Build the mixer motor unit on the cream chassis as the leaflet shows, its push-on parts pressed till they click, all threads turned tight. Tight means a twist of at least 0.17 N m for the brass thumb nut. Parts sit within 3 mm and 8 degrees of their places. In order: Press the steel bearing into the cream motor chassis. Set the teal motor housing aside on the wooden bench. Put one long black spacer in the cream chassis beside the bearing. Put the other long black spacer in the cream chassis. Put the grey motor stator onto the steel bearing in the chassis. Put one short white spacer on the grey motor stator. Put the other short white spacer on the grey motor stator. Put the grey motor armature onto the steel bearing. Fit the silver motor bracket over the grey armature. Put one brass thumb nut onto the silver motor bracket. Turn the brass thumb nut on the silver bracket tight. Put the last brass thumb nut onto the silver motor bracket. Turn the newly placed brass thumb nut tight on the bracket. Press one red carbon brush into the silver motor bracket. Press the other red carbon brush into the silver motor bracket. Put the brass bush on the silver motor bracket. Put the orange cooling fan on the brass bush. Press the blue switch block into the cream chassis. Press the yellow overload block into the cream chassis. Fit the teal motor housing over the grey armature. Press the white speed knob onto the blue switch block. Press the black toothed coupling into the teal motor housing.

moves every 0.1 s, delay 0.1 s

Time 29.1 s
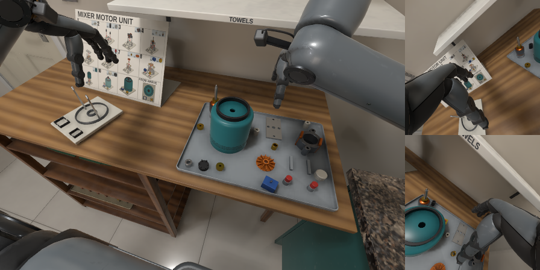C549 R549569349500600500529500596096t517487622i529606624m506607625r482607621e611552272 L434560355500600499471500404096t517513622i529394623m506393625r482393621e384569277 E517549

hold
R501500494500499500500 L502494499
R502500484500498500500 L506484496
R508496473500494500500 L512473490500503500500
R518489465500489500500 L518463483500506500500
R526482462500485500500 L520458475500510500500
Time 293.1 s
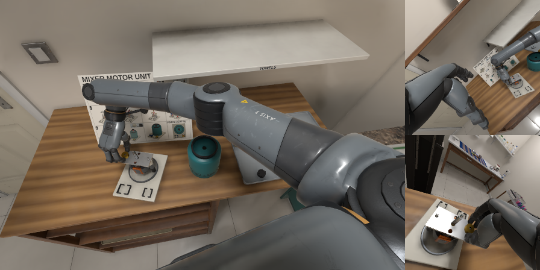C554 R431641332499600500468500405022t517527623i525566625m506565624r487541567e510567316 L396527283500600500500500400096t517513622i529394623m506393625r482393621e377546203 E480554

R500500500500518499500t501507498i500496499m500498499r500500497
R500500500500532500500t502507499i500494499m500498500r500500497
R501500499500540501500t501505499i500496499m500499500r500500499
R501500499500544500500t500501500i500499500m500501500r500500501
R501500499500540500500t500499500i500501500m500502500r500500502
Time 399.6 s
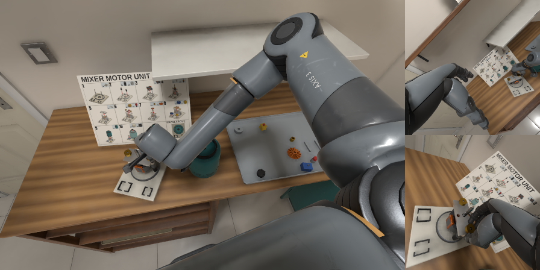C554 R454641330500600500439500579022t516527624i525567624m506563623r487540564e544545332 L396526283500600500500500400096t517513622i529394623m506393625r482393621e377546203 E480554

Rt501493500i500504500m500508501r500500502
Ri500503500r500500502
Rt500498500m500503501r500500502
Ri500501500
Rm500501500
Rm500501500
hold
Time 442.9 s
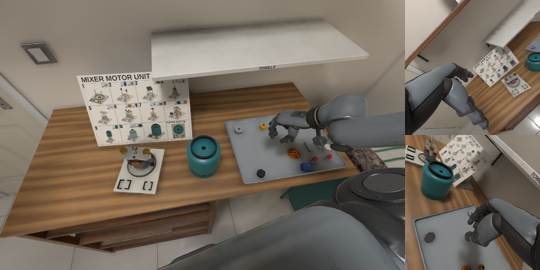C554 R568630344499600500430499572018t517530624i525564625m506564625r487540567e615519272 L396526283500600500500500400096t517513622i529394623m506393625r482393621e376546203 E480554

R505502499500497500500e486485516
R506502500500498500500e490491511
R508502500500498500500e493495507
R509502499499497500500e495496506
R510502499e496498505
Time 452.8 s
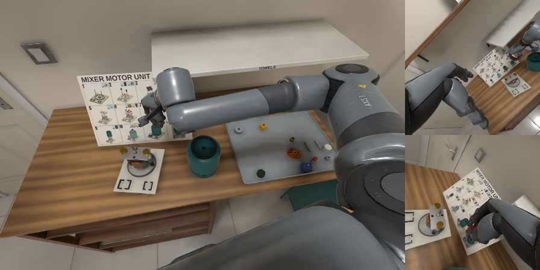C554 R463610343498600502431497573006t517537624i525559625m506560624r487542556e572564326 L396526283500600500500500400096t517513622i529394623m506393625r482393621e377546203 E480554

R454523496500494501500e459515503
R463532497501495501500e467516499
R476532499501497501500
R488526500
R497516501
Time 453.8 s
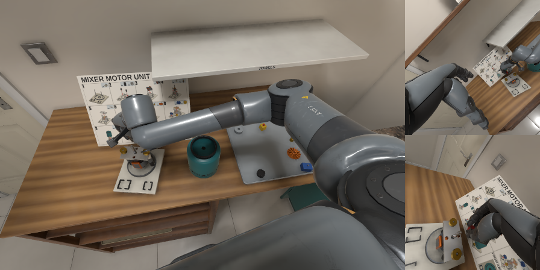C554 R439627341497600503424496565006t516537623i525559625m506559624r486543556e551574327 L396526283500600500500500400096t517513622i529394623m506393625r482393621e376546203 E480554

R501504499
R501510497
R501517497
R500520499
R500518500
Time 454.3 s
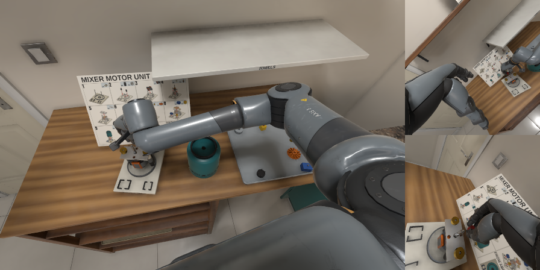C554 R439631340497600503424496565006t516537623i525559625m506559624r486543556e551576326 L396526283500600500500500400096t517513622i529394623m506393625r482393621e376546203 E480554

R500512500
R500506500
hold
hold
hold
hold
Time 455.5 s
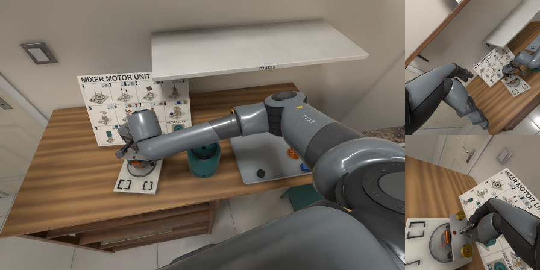C554 R439639340497600503424496565006t516537623i525559625m506559624r486543556e550580324 L396526283500600500500500400096t517513622i529394623m506393625r482393621e376546203 E480554

R500506500
R501506500
R501506500e500499501
R500504500e499498501
R500500500e500502499
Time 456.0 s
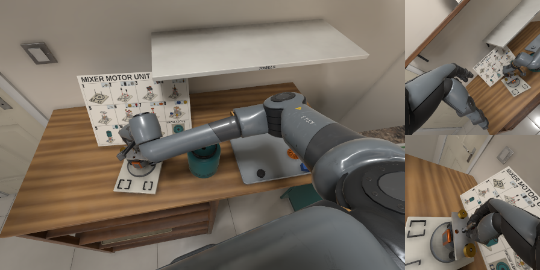C554 R439641340497600503424496565006t516537623i525558625m506559624r486543556e550581324 L396526283500600500500500400096t517513622i529394623m506393625r482393621e376546203 E480554

hold
hold
hold
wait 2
Rt503524490i499486494m500488494
R500503500t506539479i498478490m500480489r500500501
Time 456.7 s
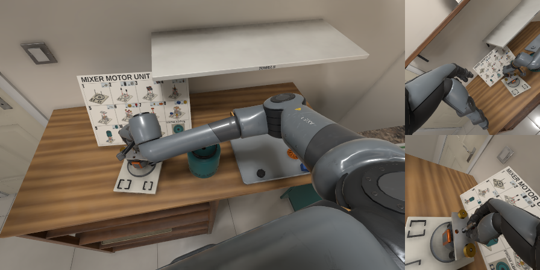C554 R439641340497600503424496565006t516537623i525558625m506559624r486543556e550581324 L396526283500600500500500400096t517513622i529394623m506393625r482393621e376546203 E480554

R500505500t508546471i498474487m500476486
R501507500
R501509501i498475487m500476485r500500499
R501511501m500475485
R501513501
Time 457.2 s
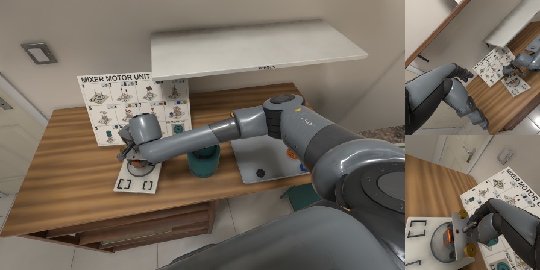C554 R439641340496600503424495565004t515538623i524557624m506560624r486543557e550582324 L396526283500600500500500400096t517513622i529394623m506393625r482393621e376546204 E480554

R501516501t509546469m500476486
R501518501
R501520501
R501522502
R502524502
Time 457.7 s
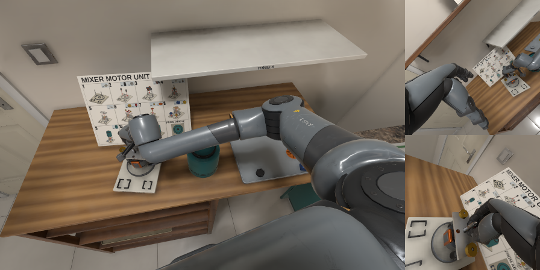C554 R438642340495600504424494565003t514540622i524557624m506561625r486543556e548582325 L395526283499600500500500400096t517513622i529394623m506393625r482393621e375546205 E480554

R502527503
R498503504499500500500
R498502504499500499500t512543471
hold
Ri498480490
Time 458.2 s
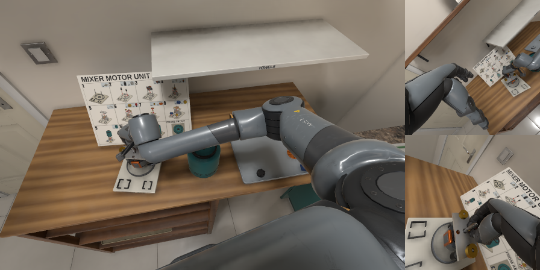C554 R438641339496600503424495565001t508540621i524553623m506562625r486543556e550582323 L396526283500600499500499400096t517513622i529394623m506393625r482393621e376546203 E480554

hold
Rt518544471i499486493m500472485 L499501501
R499501502i499490495m500471484
hold
hold
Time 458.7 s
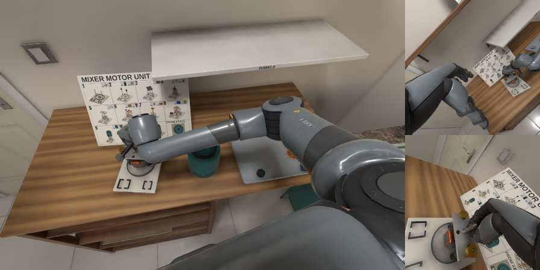C554 R438641339496600503424495565000t508540621i524547621m506563625r486543556e549583323 L396526283500600500500500400096t517513622i529394623m506393625r482393621e376546204 E480554

Rt518544470m500471483
hold
Rt510525489i500495497m500484493
Rt499500500i500499500m500499500
Rt499499500i500501500m500501500
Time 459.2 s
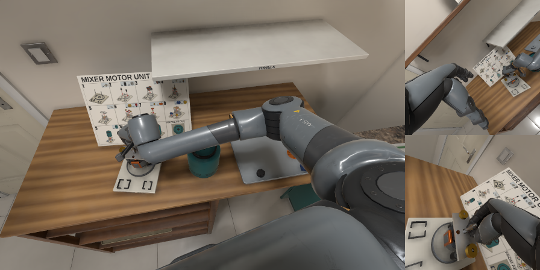C554 R438641339496600503424495565000t508540621i524548621m506564626r486543556e549583324 L396526283500600500500500400096t517513622i529394623m506393625r482393621e376546204 E480554

Rt500499499i500502500m500501500
Rt501500499i500503500m500502500
Rt501500500i500504501m500502500
Rt504494501i501512503m500504500r500499504
Rt508492502i501516503m500501499r500497506
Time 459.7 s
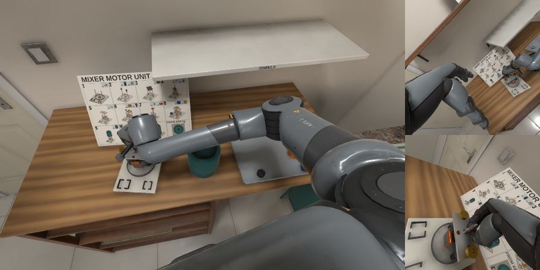C554 R438641339496600503424495565006t507536621i524550621m506566626r486543556e549583323 L396526283500600500500500400096t517513622i529394623m506393625r482393621e376546203 E480554

Rt510492502i502518503m500498499r500498507
Rt510493502i501510502r500499506
R500500500t508495502i500501501r500500504
R501496500t506495501m500499500r500500503
R501492500m500499500
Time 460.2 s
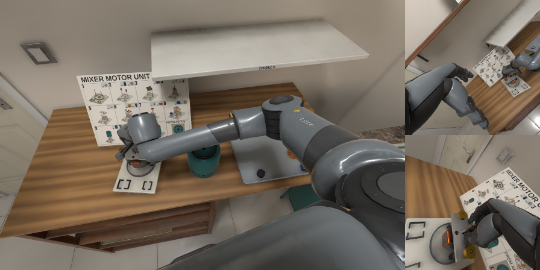C554 R438641340496600503424495565022t520527624i525567625m506565625r487540565e549582323 L396526283500600499500499400096t517513622i529394623m506393625r482393621e376546203 E480554

R500490501t499501500
R500492501t496503500i500499500
Rt495504500
hold
Rt499504500i500496500m500497500
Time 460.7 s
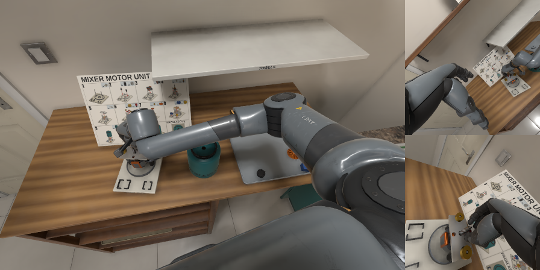C554 R438637340496600503424495565019t518528624i525564625m506564625r487540566e550581324 L396526283500600500500500400096t517513622i529394623m506393625r482393621e376546203 E480554

Rt500506500i499494500m500495500
Rt500506500i499494500m500495500
Rt500506500i499493500m500494500
Rt500506500i499493500m500494500
Rt500506500i499493500m500494500
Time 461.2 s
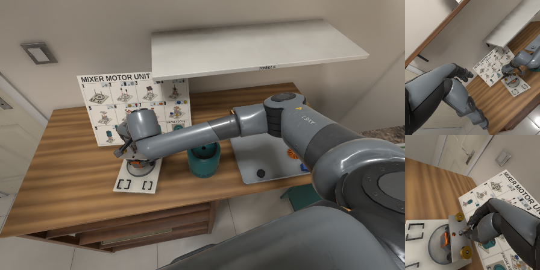C554 R438637340496600503424495565005t517535624i524557625m506558625r487540566e550581324 L396526283500600500500500400096t517513622i529394623m506393625r482393621e377546203 E480554

Rt500506499m500494499
Rt501508497i500494498m500496498
Rt501507497r500500498
Rt501505499i500497499m500499500r500500497
Rm500499500
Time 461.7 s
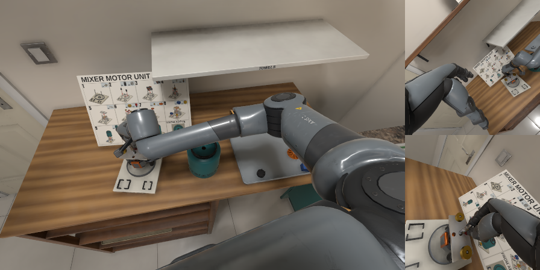C554 R438638340496600503424495565000t517541623i524552625m506551623r487540565e550581324 L396526283500600499500499400096t517513622i529394623m506393625r482393621e377546203 E480554

Ri500497499r500500497
Rt501504499r500501498
Rt500503499i500497499
R500502500r500500501
R500504500
R500506500
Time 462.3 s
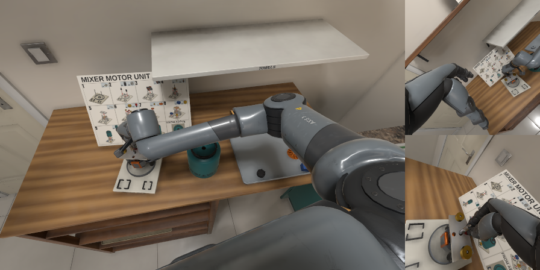C554 R438638340496600503424494565000t516541624i524552625m506551624r487541562e550581324 L396526283500600500500500400096t517513622i529394623m506393625r482393621e376546203 E480554

R500508500t502512496i499493497m500496498
R500510500t502516494i499491496m500494498r500500498
R500512500t503518493i499491496m500494497
R501513501t503519492i499489496m500494497r500500497
R501515501t504520492i499488496r500501498
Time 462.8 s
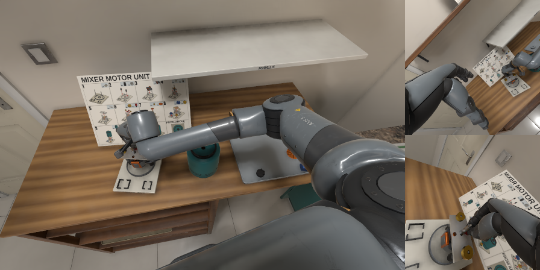C554 R437639341495600504424494565000t516542623i524551625m506550623r487541561e549582324 L395526283499600500500500400096t517513622i529394623m506393625r482393621e376546204 E480554

R501517501m500493497r500501498
R500520501t504521491i499487495r500501498
R500522502t504522491m500492497r500501498
R501524502t505523490i499487495
R501527502t505524489m500492496
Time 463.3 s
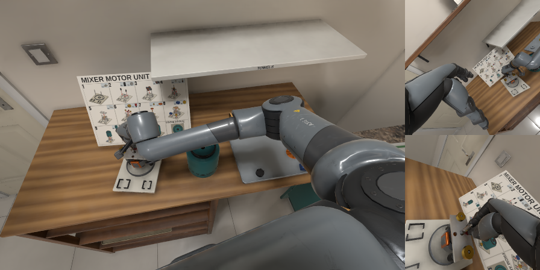C554 R437639341494600505424493565000t515543623i524549625m506549622r487542558e548582325 L395526283499600500500500400096t517513622i529394623m506393625r482393621e375546205 E480554

R497503504499500499500i499486494m500491496r500500499
hold
Rt505524489i499486494
Rt505523491i499490496m500494497
Rt504518493i499493497m500497498
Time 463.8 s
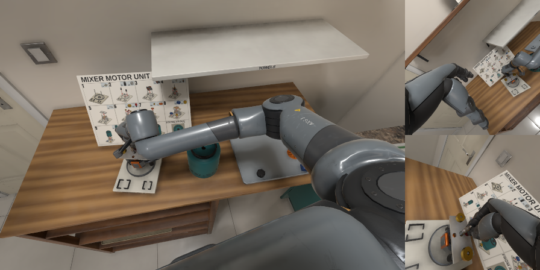C554 R437638340495600504424494565000t515541623i524548624m506548623r487542557e549582324 L396526283500600500500500400096t517513622i529394623m506393625r482393621e376546203 E480554

Rt503512496i500495498m500499499r500500501
R498504502t502505498i500498499m500502500
R499499502t502507497m500501500r500499502
R499495502t502507497r500499503
R499494501t501504499i500501500m500501501
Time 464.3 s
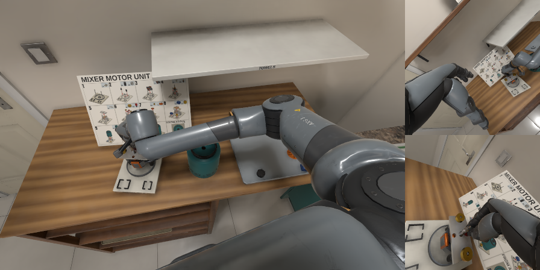C554 R437638340495600504424494565000t515540623i524548624m506550623r487542559e549582323 L396526283500600500500500400096t517513622i529394623m506393625r482393621e376546203 E480554

R501497500t501504499i500502500r500500502 L501500500
Rt501504499i500503500r500500501
Rt501504498i500503500
Rt501503499i500503500r500500501
Rt501503499i500502500
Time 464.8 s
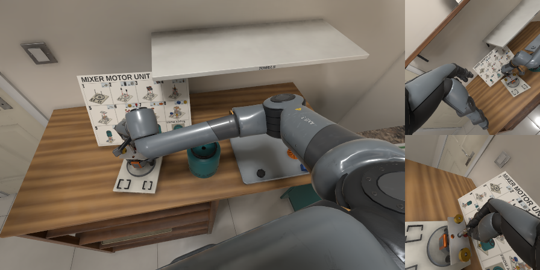C554 R437636341495600504424494565000t515540623i524549624m506551624r487541561e549581324 L396526283500600500500500400096t517513622i529394623m506393625r482393621e376546203 E480554

hold
Ri500503500
R500500499i500503500 L500500499
Ri500503500r500500499 L500500499
Ri500503500
Ri500503500
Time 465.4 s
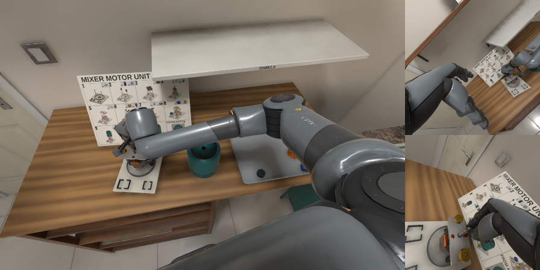C554 R437637340495600504424494565000t515539623i524549624m506551624r487541561e549581324 L396527283500600500500500400096t517513622i529394623m506393625r482393621e376546203 E480554

R500495500i500503500
R500486500i500503500
R500473501t501502499i500505501m500501500r500500501e502486506
R500461502t500496500i501512502m500506501r500499503e502479509
R500452503t500489500i501514501m500511501r500499505e502476510
R501448504500499500500t500488500i501516500m500512500r500499505e502475509
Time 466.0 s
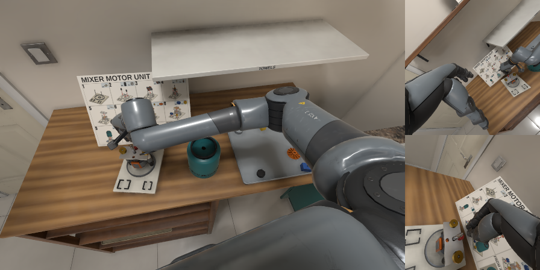C554 R437626341495600504424493565000t515539623i524551625m506552624r487541562e550576326 L396527283500600500500500400096t517513622i529394623m506393625r482393621e376546203 E480554

R502445505500498500500t501491500i501511499m500508500e502474508
R504445505500498500500t501496500i501506499m500504500e503471508
R507446505500497499500t501499500
R511446505500495499500i500499499
R518449504499492500500t500501500i500499500
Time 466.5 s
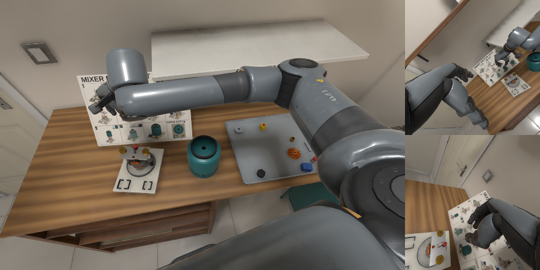C554 R439597343495600504422493562021t516528623i525566625m506564624r487540567e552562330 L396527283500600499500499400096t517513622i529394623m506393625r482393621e377546203 E480554

R526454503499488500500
R534466500499485499500t501501500i500499500
R540483498500483499500t501501501
R544501497500481499500
R546513496499481499500
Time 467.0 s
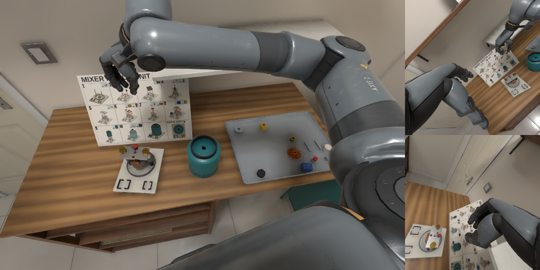C554 R454577344495600503410494542019t516529623i525565625m506564624r487540567e567552330 L396527283500600500500500400096t517513622i529394623m506393625r482393621e377546203 E480554

R548521496499482499500
R548525497499483500500e546499476
R548528498499484500500
R548529499499486499500
R548530501499488499500
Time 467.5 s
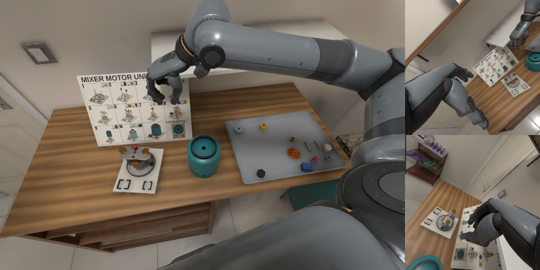C554 R479587343494600501401494511019t517529624i525565625m506564624r487540567e592552318 L396527283500600500500500400096t517513622i529394623m506393625r482393621e376546203 E480554

R547531502500490499500
R546531503500491499500
R545531504500492499500
R544532505500493499500
R544533506500494499500
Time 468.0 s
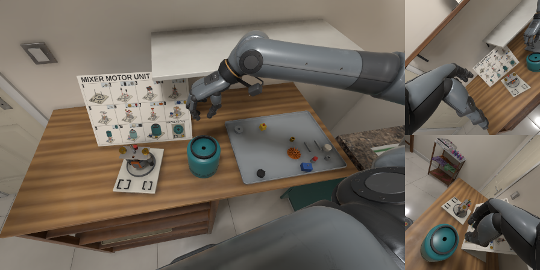C554 R504603344495600500400495492019t517529624i525565625m506564624r487540567e607549304 L396527283500600500500500400096t517513622i529394623m506393625r482393621e376546203 E480554

R534525505500496499500
R517512503
hold
hold
hold
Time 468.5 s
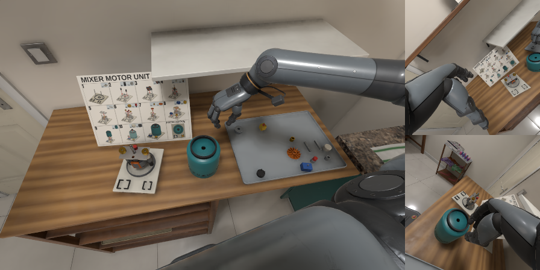C554 R518613346496600500401496486019t517529624i525565625m506564624r487540567e611547298 L396527283500600500500500400096t517513622i529394623m506393625r482393621e376546203 E480554

hold
hold
R501500499
hold
hold
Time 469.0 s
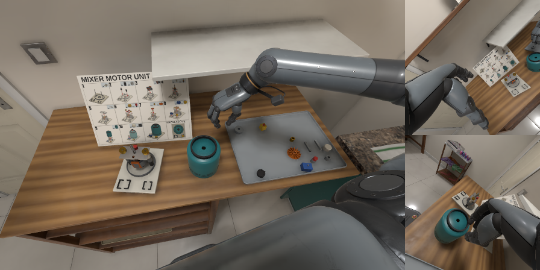C554 R518613346496600500401496486019t517529624i525565625m506564624r487540567e611547299 L396527283500600499500499400096t517513622i529394623m506393625r482393621e376546203 E480554

hold
R519513503500498500500
R538526505500496500500
R547530505499495500500
R548528505500494500500e504497493
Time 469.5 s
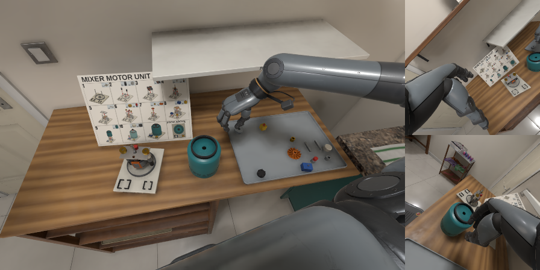C554 R528620347496600500402496483018t517529624i525565625m506564624r487540567e613546296 L396527283500600500500500400096t517513622i529394623m506393625r482393621e377546203 E480554

R548527504500493499500e503496494
R548525503500493499500
R548523502500492499500
R550521502500491499500
R551519501500490499500
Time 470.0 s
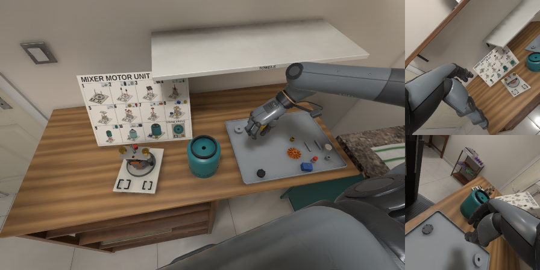C554 R554634349497600500405497470018t517529624i525565625m506564624r487540567e615545292 L396526283500600500500500400096t517513622i529394623m506393625r482393621e377546203 E480554

R552517500500490500500
R553515498500489499500
R553513497501489499500
R553511497501488499500
R553510497500488499500
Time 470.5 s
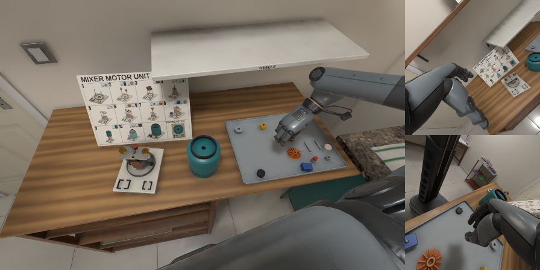C554 R582642349497600500412497452018t517529624i525565625m506564624r487540567e616549291 L396526283500600500500500400096t517513622i529394623m506393625r482393621e376546203 E480554

R553511496500488499500
R553513496500488499500
R549516495500488499500e496516505
R543518495501490498500e495515508
R530517497501493498500
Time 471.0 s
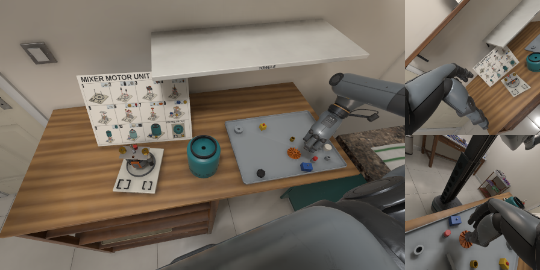C554 R610650347498600500425498434018t517529624i525565625m506564624r487540567e615556292 L396526283500600500500500400096t517513622i529394623m506393625r482393621e376546203 E480554

R516514497
R506509499500498499500
hold
hold
hold
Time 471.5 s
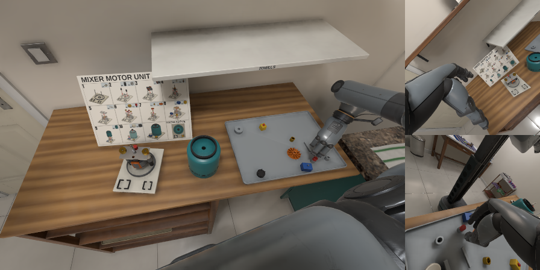C554 R617655346499600500429499430018t517529624i525565625m506564624r487540567e613562294 L396527283500600500500500400096t517513622i529394623m506393625r482393621e376546203 E480554

hold
R500505494
R500511489
R500513490500500499500
R500513494
R499513497
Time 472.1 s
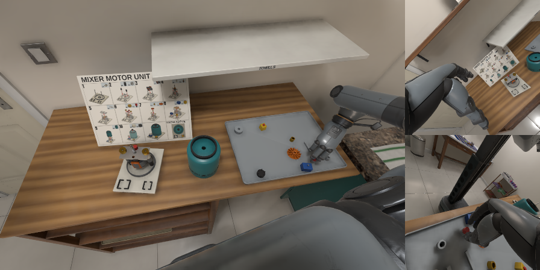C554 R617659343500600500429500430018t517529624i525565625m506564624r487540567e614562293 L396527283500600499500499400096t517513622i529394623m506393625r482393621e376546203 E480554

R499512499
R499507501
R500502501
hold
Rt500504500i500497500m500497500
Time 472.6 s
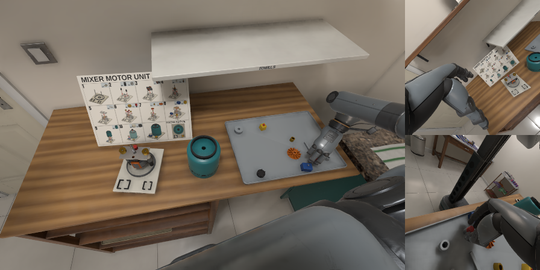C554 R616663342500600500429500430018t517529624i525565625m506564624r487540567e613565293 L396527283500600499500499400096t517513622i529394623m506393625r482393621e376546203 E480554

Rt500506500i500495500m500495500
Rt500506500
Rt500506500i499495500m500495500
Rt500501499i499495500m500499500
Rt500503499i500499500
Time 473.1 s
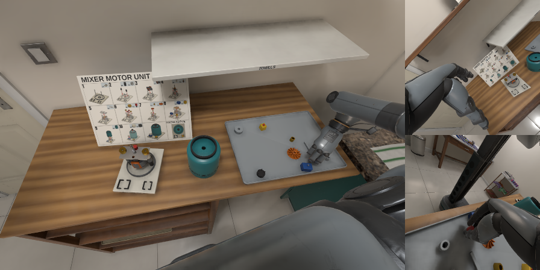C554 R616663342500600500429500430009t517534625i525560625m506559625r487540567e613565293 L396527283500600499500499400096t517513622i529394623m506393625r482393621e376546203 E480554

Rt501511497i500496498m500496498r500500499
Rt502518494i500494497m500493497r500500497
Rt502516495
Ri499493498m500493497r500500497
Rr500500497
Rr500500497
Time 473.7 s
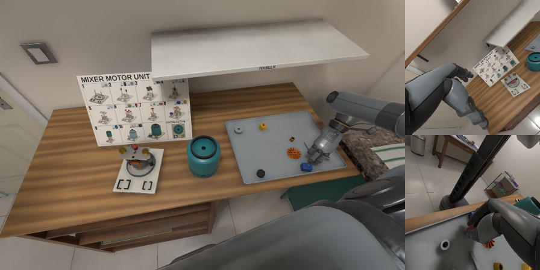C554 R616663342500600500429500430007t517536624i525559625m506559625r487540564e613565293 L396527283500600499500499400096t517513622i529394623m506393625r482393621e376546203 E480554

Rr500500497
R500498500
R500490500r500500497
R498480500
R492470504500501500500
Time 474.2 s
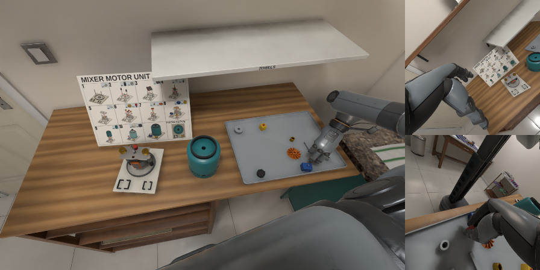C554 R616662342500600500429500430007t517536624i525559625m506559625r487540560e613564293 L396527283500600499500499400096t517513622i529394623m506393625r482393621e376546203 E480554

R483464508r500501498
R469466510500502501500
R456474508499504501500t502515495i499492497m500492497
R449483506499504501500t502516494m500492496r500502499
R446488504500504501500t502517494i499491497
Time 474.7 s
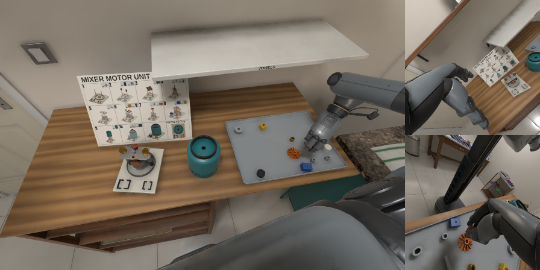C554 R604646346500600500426500432007t517536624i525559625m506559625r487541557e616552291 L396527283500600499500499400096t517513622i529394623m506393625r482393621e376546203 E480554

R446491502500504501500t502518494m500491496
R446490500499504501500e497495505
R446488499500504501500t502520493i499490496
R447486499500504500500
R448484497500504501500m500490495
